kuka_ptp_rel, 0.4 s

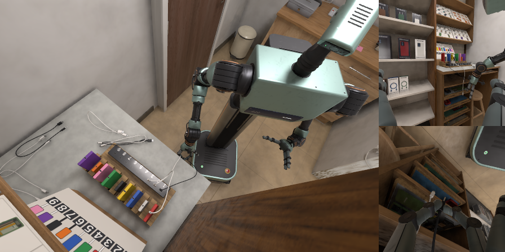R joints -44 12 103 -2 -37 -94, 217 -318 689, 38 -10 -92, -22 96 -20, 47, tips 0 -8 145, 12 103 129, -12 7 144. L joints -54 22 95 147 -76 -60, 164 170 932, 56 -80 20, -81 -58 -5, 126, tips 0 96 132, 12 -103 128, -12 -103 128. Torso joints 792. Base. Camera 549 -370 1848, -44 4 -90, -15 98 12

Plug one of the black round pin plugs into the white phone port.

R: PTP_REL {A1 0.31, A2 -0.05, A3 -0.61, A4 0.05, A5 0.30, A6 -0.10}
R: GRIP(31.7)
L: PTP_REL {A1 0.37, A2 -0.27, A3 -0.50, A4 -0.27, A5 -0.22, A6 0.05}
SET_torso({t1 5.7})
